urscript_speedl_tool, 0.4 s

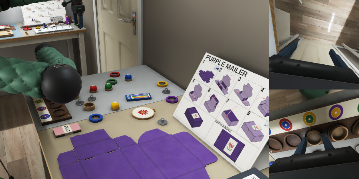R -406 612 1240, 0 100 0, -44 0 90, 48. L -363 415 1862, 0 100 0, -44 0 90, 110. Base. Camera 647, -1 43 90, 100 1 0

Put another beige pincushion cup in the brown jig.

speedl(in_tool([-0.001, 0.000, -0.007, 0.00, 0.00, 0.00]), a=5) # right
rq_move(109) # right
speedl(in_tool([-0.001, 0.000, 0.001, 0.00, 0.00, 0.00]), a=5) # left
rq_move(0) # left
set_base([0.000, 0.000, 0.000])
